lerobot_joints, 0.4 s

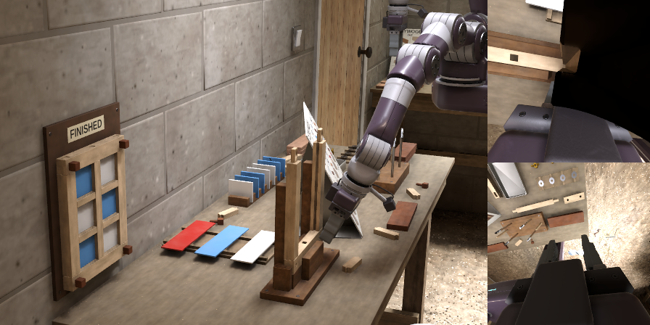R joints 17 4 8 127 0 41 -17, 330 -269 372, -1 0 -100, 0 -100 0, 48. L joints 77 76 24 36 35 44 -102, 268 696 72, 41 0 -91, 0 -100 0, 28. Torso joints 847. Base. Camera -169 2297 710, 36 -89 -27, -93 -38 1
{"right_j1.pos": 16.9, "right_j2.pos": 4.3, "right_j3.pos": 7.8, "right_j4.pos": 126.9, "right_j5.pos": 0.0, "right_j6.pos": 41.4, "right_j7.pos": -16.6, "right_grip.pos": 52, "left_j1.pos": 77.0, "left_j2.pos": 76.2, "left_j3.pos": 23.8, "left_j4.pos": 35.7, "left_j5.pos": 34.9, "left_j6.pos": 44.0, "left_j7.pos": -102.3, "left_grip.pos": 30, "t1.pos": 847.5, "forward.pos": 0.0, "left.pos": 0.0, "turn_left.pos": 0.0}

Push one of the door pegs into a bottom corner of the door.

{"right_j1.pos": 16.8, "right_j2.pos": 4.4, "right_j3.pos": 7.8, "right_j4.pos": 126.8, "right_j5.pos": -0.1, "right_j6.pos": 41.4, "right_j7.pos": -16.5, "right_grip.pos": 52, "left_j1.pos": 80.3, "left_j2.pos": 75.0, "left_j3.pos": 25.7, "left_j4.pos": 36.6, "left_j5.pos": 35.5, "left_j6.pos": 44.0, "left_j7.pos": -106.3, "left_grip.pos": 30, "t1.pos": 847.5, "forward.pos": -0.1, "left.pos": 0.0, "turn_left.pos": 0.0}
